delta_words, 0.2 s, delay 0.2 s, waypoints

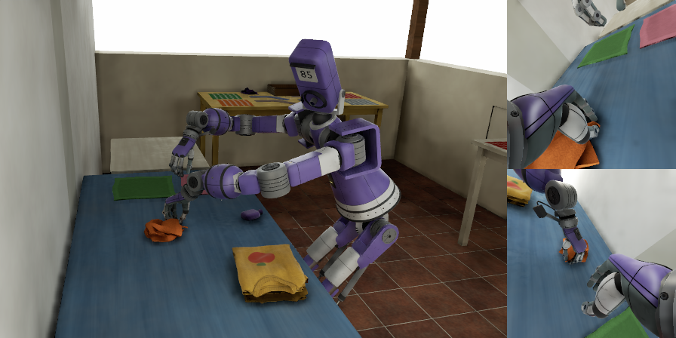R -249 618 1725, 0 100 0, -50 0 -87, 30, tips 15 25 124, 21 69 126, 4 69 125, -12 70 122. L -247 746 1544, -3 100 3, 85 4 -52, 8, tips 16 -38 123, 21 -60 125, 4 -62 125, -12 -62 122. Base. Camera 1560, 1 32 95, 100 -5 0

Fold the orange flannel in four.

R left 1 up 1 near 1 tipaway 0 close 1t500500500i500500500m500500500r500500500 L right 2 down 5 near 2 tipaway 0 close 8t502481493i500513495m500508497r500506500 B500500500
